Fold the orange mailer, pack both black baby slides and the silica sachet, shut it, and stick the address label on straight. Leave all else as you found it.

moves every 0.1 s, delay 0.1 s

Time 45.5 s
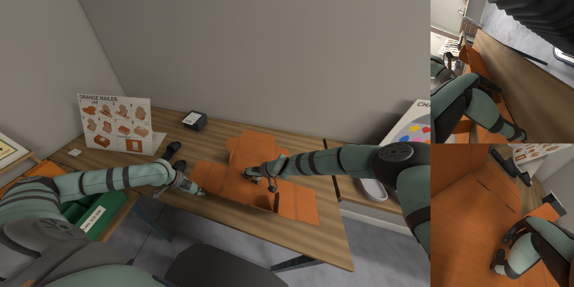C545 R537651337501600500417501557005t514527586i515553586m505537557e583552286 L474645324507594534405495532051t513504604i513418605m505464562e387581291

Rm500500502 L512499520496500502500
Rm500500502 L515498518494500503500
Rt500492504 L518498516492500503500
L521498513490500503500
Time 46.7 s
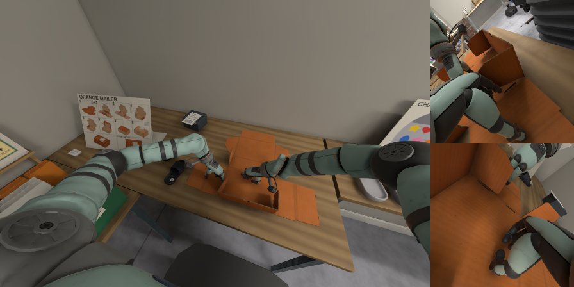C545 R537651337501600500417501556006t514526586i515553587m505536561e583552286 L497644334490599489406495534051t513504604i512418606m505464562e419585316

L515499484490500504500
L512500481491500503500i501497499
L508499481493500502500
L504499483496500501500
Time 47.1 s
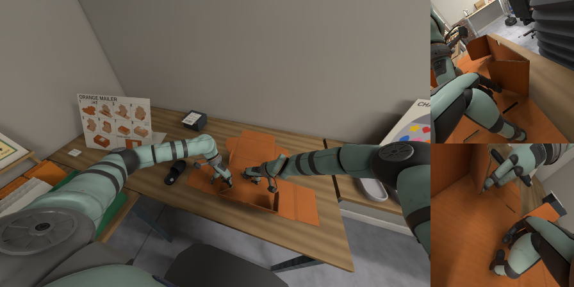C545 R537651337501600500417501556006t514526586i515553587m505536561e583552286 L503644327485595474407495535051t513504604i512418605m505464562e426586318

L502499488
L501499495499500500500
Li500500501
hold
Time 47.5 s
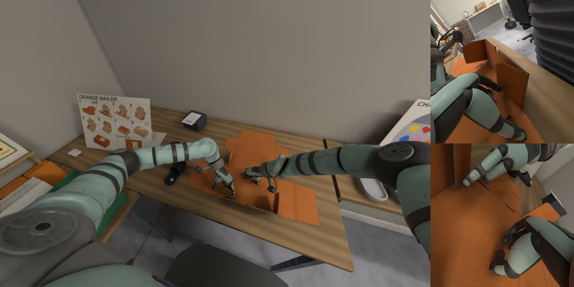C545 R537651337501600500417501556006t514526586i515553587m505536561e583552286 L504644322484594470407495535052t513504604i513416604m505464562e426587317

Li500501501
hold
hold
Li501502500
hold
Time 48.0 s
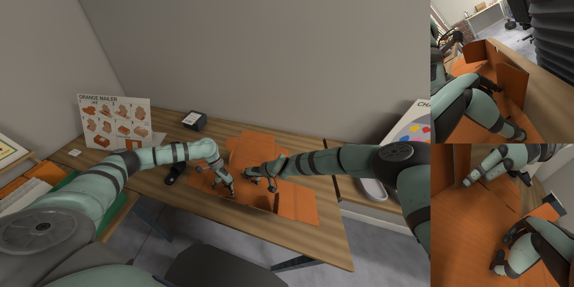C545 R537651337501600500417501556006t514526586i515553587m505536561e583552286 L504644322484594470407496535052t513504604i513416605m505464562e426587317

L502499499
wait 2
Li500499500
hold
L500498501t500498499i500502498
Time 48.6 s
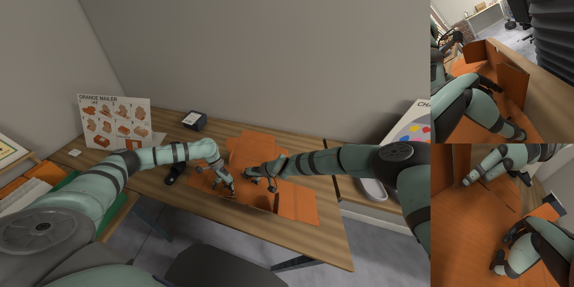C545 R537651337501600500417501556006t514526586i515553587m505536561e583552286 L505644321484594470407495535051t513504604i513418605m505464562e426587317

L499493510503500500500t500494496i500509490
L497487519505500499500t500489490i500512486
L493479521507500497500t500489487i500510488
L490471519509500497500t500490489i501509494
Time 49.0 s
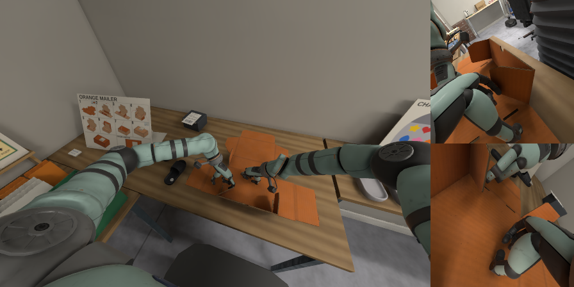C545 R537651337501600500417501556006t514526586i515553587m505536561e582552286 L503640327486596475406495535035t513495599i513430595m505464562e425585318

L489465516509500497500t500491494i500503498
L491464516509500497500t500496498i501505500
L502473523508500496500t500496499i500504500
L514485531507500496500t500497500
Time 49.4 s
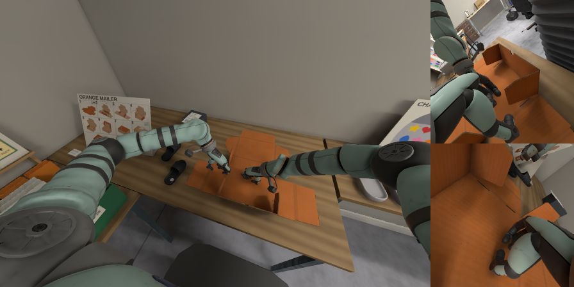C545 R537651337501600500417501556006t514526586i515553587m505536561e583552286 L499626336491599489406495534023t513486590i514436591m505464562e418576320

L521493535507500496500
L523498537507500496500t500501500i500502500
L524500537507500496500t501496499i501507498m500500498
L523500536508500496500t501499500i500500501m500499500
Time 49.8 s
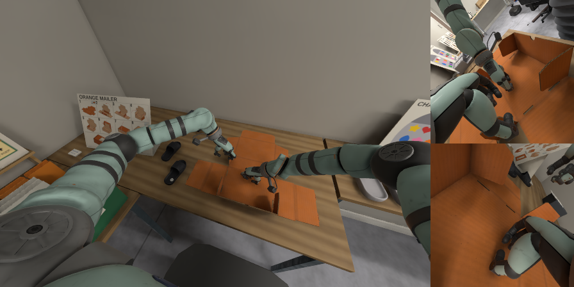C545 R537651337501600500417501556006t514526586i515553587m505536561e583552286 L508623352498600499406498534020t513484590i514440591m505464562e427576323

L521505532507499497500t500496499i500503499m500500499
L518510527506499497500t500501501i499496501m500500501
L511515516
L505520506
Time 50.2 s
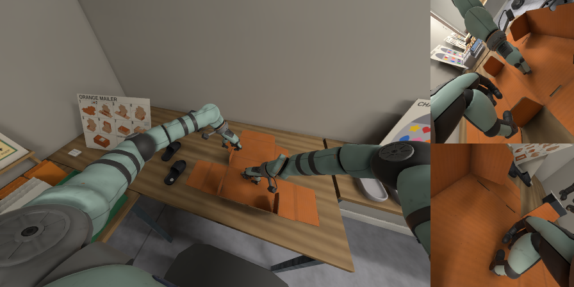C545 R537651337501600500417501556006t514526586i515553587m505536561e582552286 L516627365503600507406500534017t514482590i514441591m505464562e440577324

L502522501
L501521500501500500500
L501512499
hold
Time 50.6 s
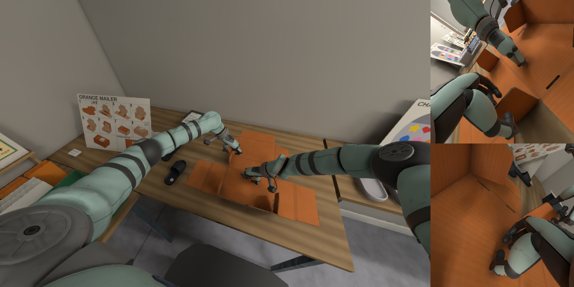C545 R537651337501600500417501556006t514526586i515553587m505536561e583552286 L517636366503600508406500534019t514483591i514439592m505464562e444582323

hold
hold
Le500496502
Le499488506
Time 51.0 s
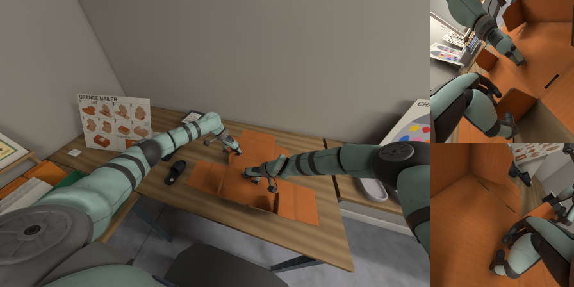C545 R537651337501600500417501556006t514526586i515553587m505536561e583552286 L517636366503600508406500534019t514483591i514439592m505464562e444582323

Le498482508
L501499500e500481508
Le501481507
Le502483506
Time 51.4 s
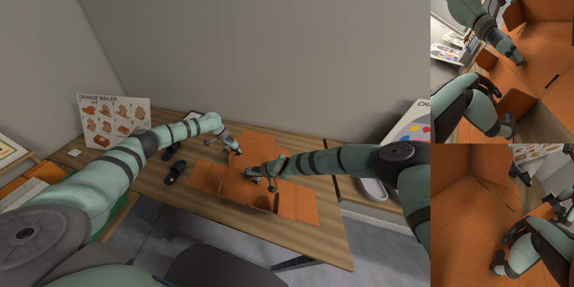C545 R537651337501600500417501556006t514526586i515553587m505536561e583552286 L517636366503600508406500534019t514483591i514439592m505464562e443575325

hold
hold
Lt500498500i500502500
Lt501495500i501505500
hold
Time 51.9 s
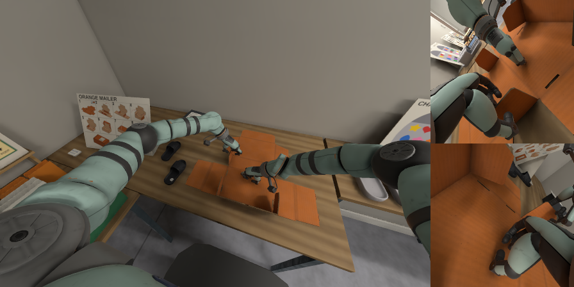C545 R537651337501600500417501556006t514526586i515553587m505536561e583552286 L517636366503600508406500534019t514483591i514439592m505464562e443571327

Li501505500
Lt500498500i500505500
Lt500498500i500505500
Lt500498500i500505500
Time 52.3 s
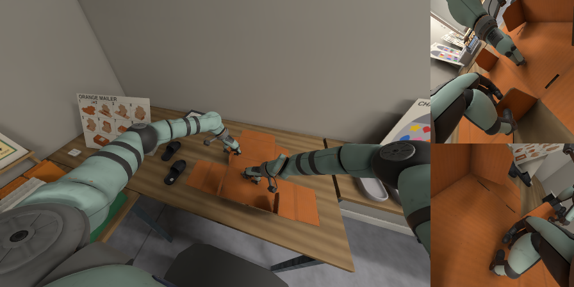C545 R537651337501600500417501556006t514526586i515553587m505536561e583552286 L517636366503600508406500534011t515478591i515445592m505464562e443571327

Lt500497500i501505500
Lt500497500i501505500
Lt500496500i501505500
Li500505500
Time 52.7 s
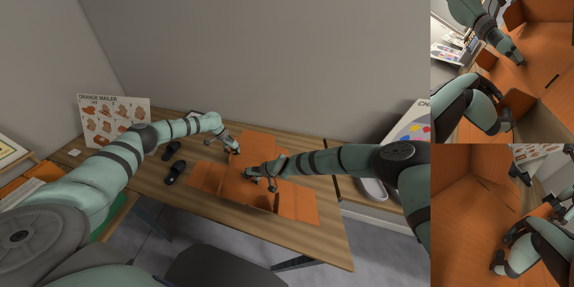C545 R537651337501600500417501556006t514526586i515553587m505536561e583552286 L517636366503600508406500534005t515475591i515451592m505464562e443571327

Lt500497499i500505499
Lt500496499
Lt500499498
Lt501495497i501504497m500500498
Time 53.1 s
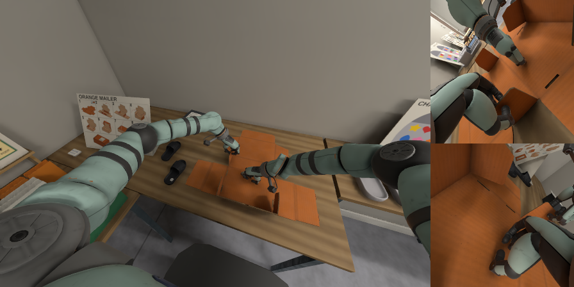C545 R537651337501600500417501556006t514526586i515553587m505536561e583552286 L517636366503600508406500534000t515471591i516457591m505463562e443571327

Lt501491494i502508494m500500497
Lt501489494i502508494
L500497496506500498500t501488494i502509494m500500497
L498495491513499496500i502509495
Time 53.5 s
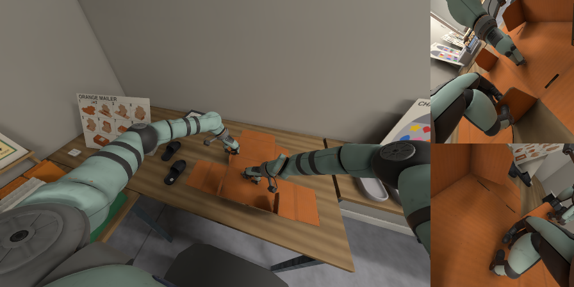C545 R537651337501600500417501556006t514526586i515553587m505536561e582552286 L517636366503599510406500534000t515471590i516459590m505463560e443571327

L497495488516499494500m500500497e469491498
L496496487516500494500t502487494i502509494
L496497487516500495500m500500498
L496498487516500495500m500500498
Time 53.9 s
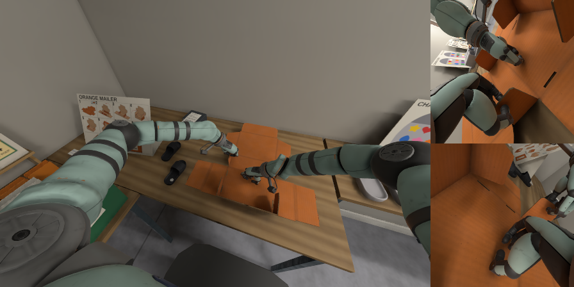C545 R537651337501600500417501556006t514526586i515553587m505536561e583552286 L516634362511593534405499532000t514470590i516458591m505463557e431567326

L497499486516501494500
L497500485516501494500i502510493m500500498
L497502484514501495500
L496503485513500495500m500500498
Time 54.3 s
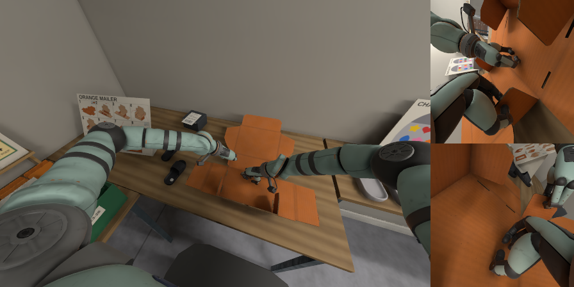C545 R537651337501600500417501556006t514526586i515553587m505536561e582552286 L514633358520581555406500533000t514470591i516458591m505462555e422567324

L495504485509499497500
L494506484
L495509483
L496510484500499502500
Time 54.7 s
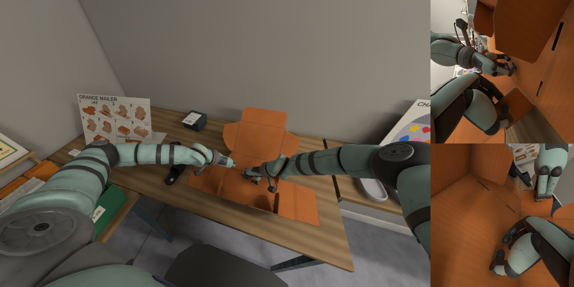C545 R537651337501600500417501556006t514526586i515553587m505536561e583552286 L512634351522574564406500533000t514470591i516458591m505462554e414578317

L496512485500498503500
L496513487501497503500
L497510492
hold
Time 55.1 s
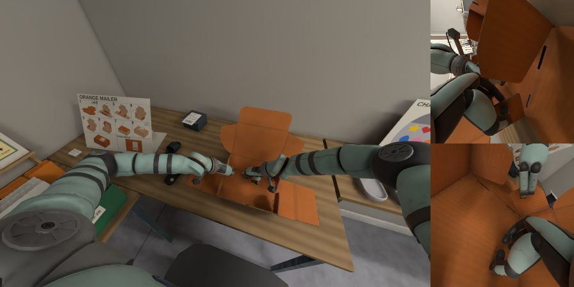C545 R537651337501600500417501556006t514526586i515553587m505536561e583552286 L510638346518573565405497531000t513470591i516458592m505462552e412584313

L501504499499499501500
hold
L500503500
hold
Le502492506
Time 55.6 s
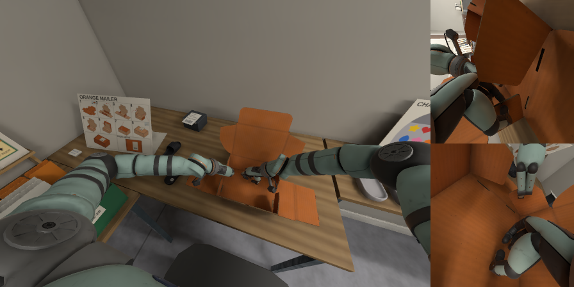C545 R537651337501600500417501556006t514526586i515553587m505536561e583552286 L510638345518573566405496530000t512470591i516458591m505462551e412585313

Le504484511
Le505482512
Le505485510
hold
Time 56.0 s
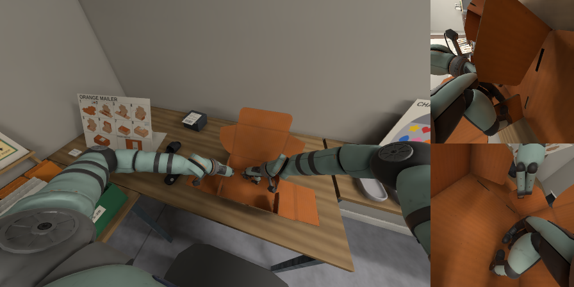C545 R537651337501600500417501556006t514526586i515553587m505536561e583552286 L510638345518573566405496530000t512470591i516458591m506462551e413580316

hold
R502495491 Lt505488493i502510492m500500501
R502479485500499499500i498507505 Lt506483488i503515487
R503466481502498499500t500495501i499504501m500500501 Lt506480486i504517485
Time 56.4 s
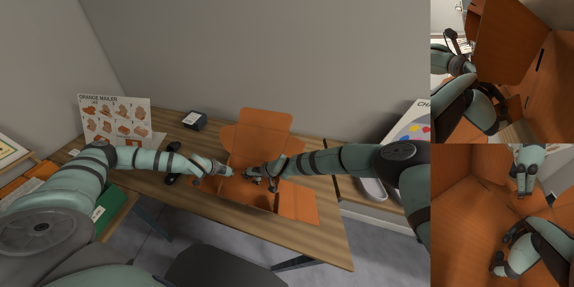C545 R537650335501600499417501556012t514522589i514557590m505536561e583550286 L510638345518573565405496530000t512470591i516458591m506462551e413578317

R505462474504497499500i500503500 Lt507478485i505518484
R506462470505496499500t500497500i500503500m500500501
R507463469505496499500i500502500
R508463469505496498500
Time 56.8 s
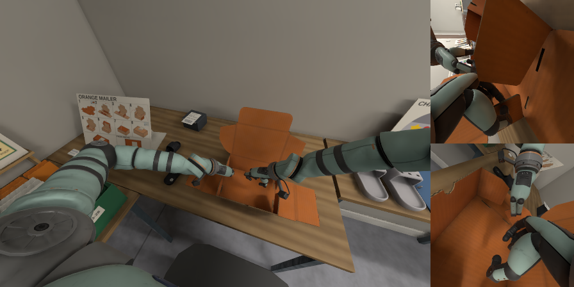C545 R539634325503600506415499553019t513518590i514561591m505536562e592534280 L510638344518574565405496530000t513470591i516458591m506462551e413578316

R507466468505495498500
R500483461506494497500
R493502453506493497500e510502493
R491511452506493497500
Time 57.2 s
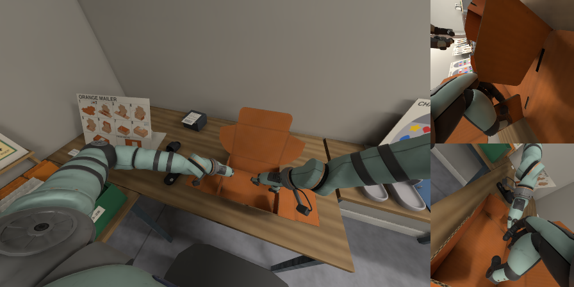C545 R540622311506599516412498547020t513517590i514562591m505536562e600523272 L510638345518574565405496530000t513470591i516458591m506462551e413578316

R491516457505494497500
R494525473503497498500
R498530490501499499500
R502521505
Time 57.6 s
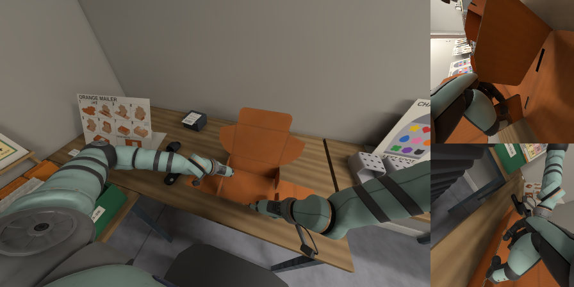C545 R537630294508597524408498539020t514517590i514562591m505536562e603532273 L510638345518574565405496530000t513470591i516458591m506462551e413578317

R505510514
R505503514e497500502 L499505499502499501500
R505501512 L499507498504498500500
R504502511 L499508497504498500500
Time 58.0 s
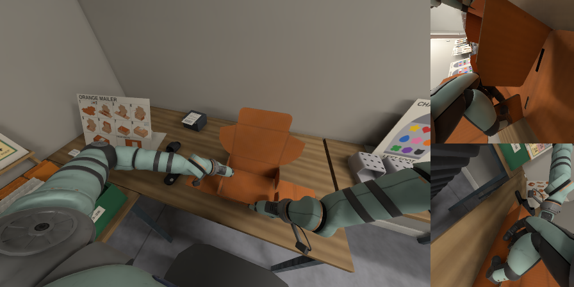C545 R538636298508597525408498539020t513517590i514562591m505536562e603537274 L510639345517573567405495530000t513470591i516458591m506462551e413579316

R504503510 L499508498505498500500
R503504507 L499508498505498500500t508477484
R502504503 L498508498505498500500
Rm500501501 L498508498505497500500
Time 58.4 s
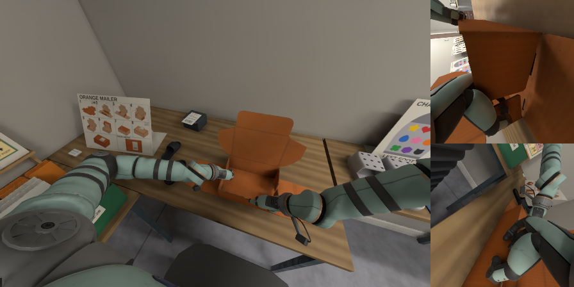C545 R539635302507596525408497539020t514517590i514562591m505536562e603536274 L510640344516566573404494527000t513470591i516459592m506462551e412586313

R501504499i499500500 L499508498504497501500
R503502490
R509499481498500499500
R523490482497499501500 L498506500501499500500t505478484
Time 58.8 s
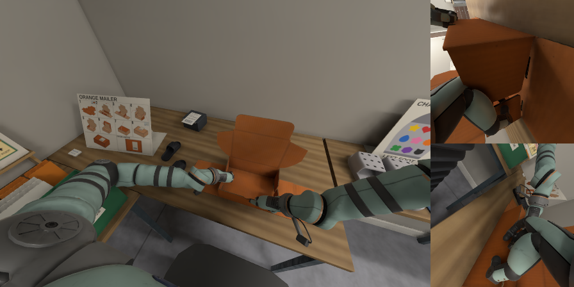C545 R540635300508597525408497539021t514517590i514562591m506537563e604536273 L510641343514562577403492524000t513470591i516459592m506462550e412590309

R536480487495498504500m500499500
R543477490493498506500
R544478493493497506500
R544484503493497505500
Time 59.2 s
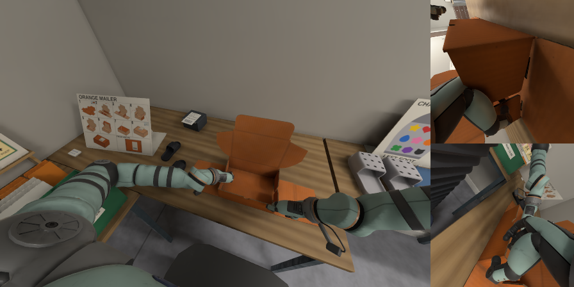C545 R554629294502598519407495537020t514517590i514562591m505537563e616530258 L509641342514562577403492523000t513470591i516459592m506462550e411590309

R544490514493498505500
R541497524493498505500
R538504529494498505500
R535513526496498504500
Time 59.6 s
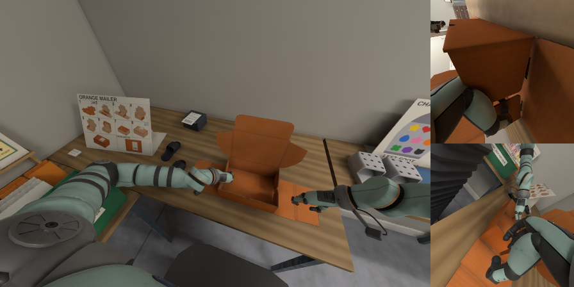C545 R573625299493599509406491534020t514517590i514562591m505536563e623531246 L509641343514562577403492523000t513470591i516459592m506462550e411590309

R533520518498499502500
R527527506499500501500
R523531498
R521532494
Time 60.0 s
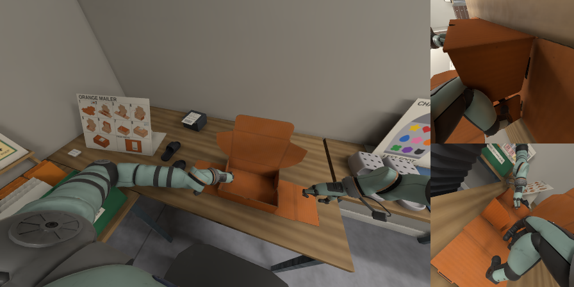C545 R587634306488599504406487532020t514517590i514562591m505536563e624542249 L509641342514562577403492523000t513470591i516459592m506462550e411590309

R519530493500500499500
R510518495
R503505498
hold
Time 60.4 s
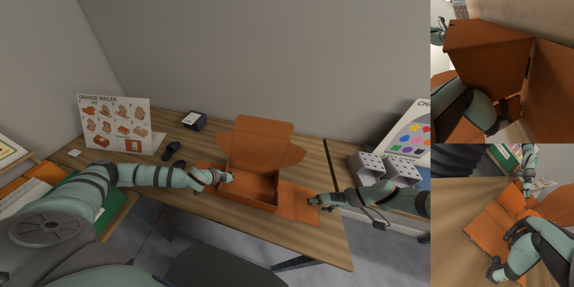C545 R595646304488599504406487532020t514517590i514562591m505536563e624552249 L509641342514562577403492523000t513470591i516459592m506461550e411590309

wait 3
R499498500
R498498500
hold
hold
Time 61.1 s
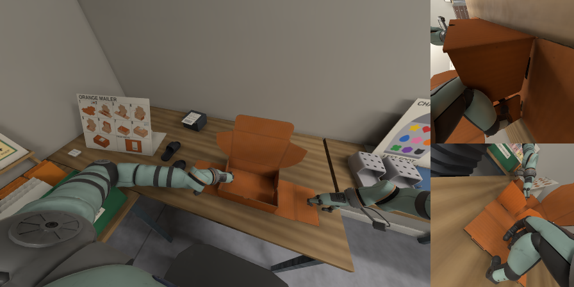C545 R595646304489599504406488532020t514517590i514562591m505536563e624552249 L509641342514562577403492523000t513470591i516459592m506461550e411590309

hold
R499503500500500499500
R498507500499500498500
R497508500499500498500
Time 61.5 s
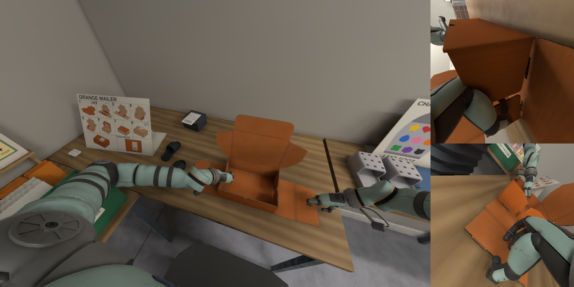C545 R595647304490599504406489533020t514517590i514562591m505536563e624552249 L509641343514562577403492523000t513470591i516459592m506461550e411590309

R497508500500500498500
R495505500
R493500501
R492500502
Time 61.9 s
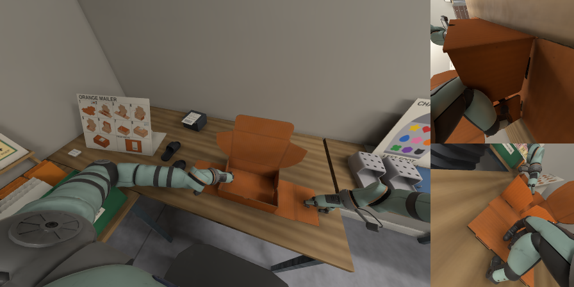C545 R594650304492600503406491533020t513517590i514562591m505536563e623554250 L509641343514562577403492523000t513470591i516459592m506461550e411590309

R492499503500500501500t500500501i500500501
R495497501502500508500
R497496500505500515500
R498494500506500517500t500502500
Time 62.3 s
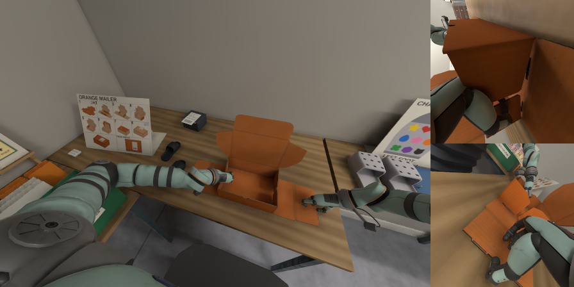C545 R592649305484599505407483532022t514515591i514562592m505536563e623555250 L509642343514562577403492523000t513470591i516459592m506461550e411590309

R498492500506500518500
R497488501506500518500t500503499
R497485501506500516500t500504498
R495483502504500512500t500505498 L497505501
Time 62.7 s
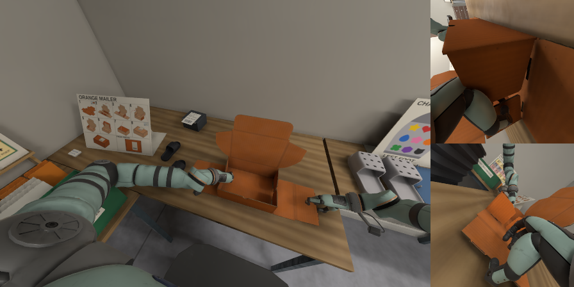C545 R591645305459590514415457530023t514513592i514562592m505536563e624563245 L509642343514562577403492524000t513470591i516459592m506461551e411590309

R492482502502500507500t500506498
R488481504501500502500t500506498
R485480505500499498500
R483482505498500495500t500503500
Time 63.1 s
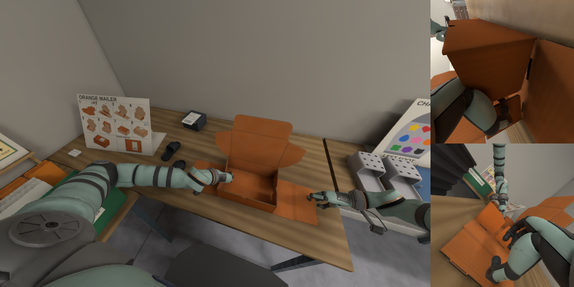C545 R588638306453587516418450528019t514518590i514562592m505536563e625563243 L509642343514562577403492524000t513470591i516459592m506461551e411590309

R484485505498500495500t500499501
R491490503499500497500t500498501
R497495501
Rt500498500
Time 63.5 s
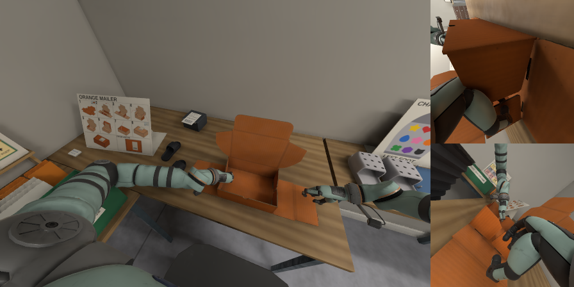C545 R584633307459590514415456529019t514518590i514562592m505536563e626556243 L509642342514562577403492523000t513470591i516459592m506461551e411590309

Rt500499500
R501501500500500499500
R510507497498500493500
R518514494495500487500
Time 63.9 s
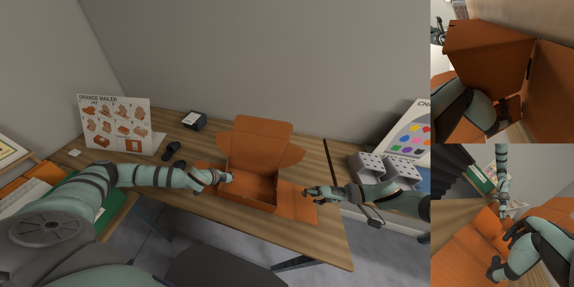C545 R584634307460591514414458530020t514517590i514562592m505536563e626556244 L509642342514562577403492524000t513470591i516459592m506461551e411590309

R519518493495500486500
R517520493496499487500
R512522495496499490500
R507520498497500493500
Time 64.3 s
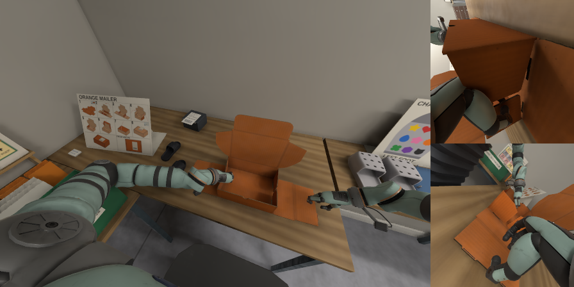C545 R593643304478597507408477531020t514517590i514562592m505536563e626554245 L509642342514562577403492523000t513470591i516459592m506461551e411590309

R503512499
R500503499500500498500
R499499500
hold
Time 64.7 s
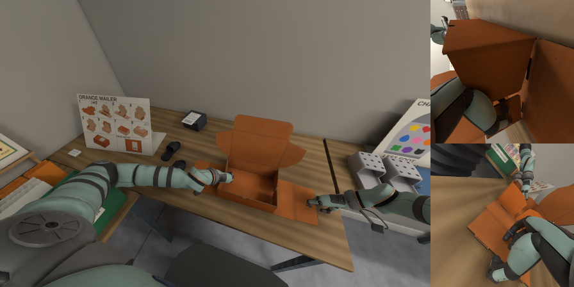C545 R594648304483598506407483532020t514517590i514562592m505536563e624556247 L509642342514562577403492524000t513470591i516459592m506461551e411590309

R499499500500500499500
R498504501498500495500
R496508501497500492500
R494505502
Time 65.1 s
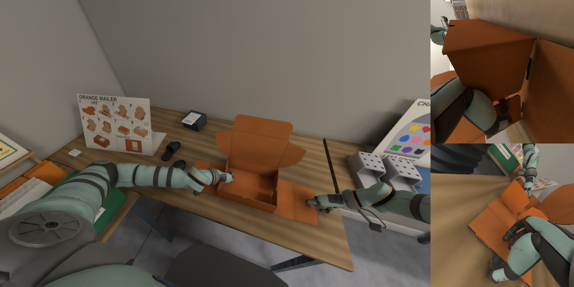C545 R594649304488599504406488532020t514517590i514562592m505536563e624556248 L509642342514562577403492524000t513470591i516459592m506461551e411590309

R493500502499500498500
R492500502i500501500
R492500502500500501500
R496498501503500508500i500502500
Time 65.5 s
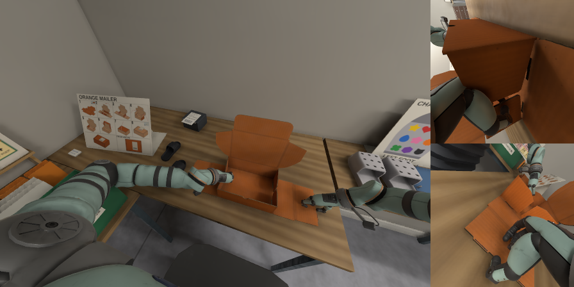C545 R592650305492600502406491532020t514516590i514561591m505536563e623555251 L509642342514562577403492524000t513470591i516459592m506461551e411590309

R497496501505500515500
R498494500506500518500
R498491500506500518500
R497488501506501517500t499503499
